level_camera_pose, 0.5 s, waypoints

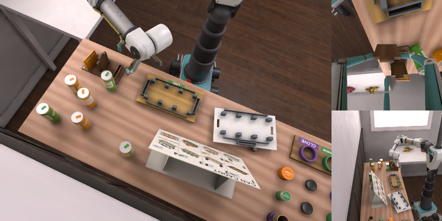R -100 876 559, -41 87 27, -84 -24 -48, 88, tips 0 -48 199, 42 25 199, -47 27 199. Base. Camera 991, 7 94 34, 100 -7 0
R475719390459587527416476452088t500500500i500500500m500500500 B500500500

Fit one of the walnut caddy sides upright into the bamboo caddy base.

R480710381466592518420481444084t500502500i497498500
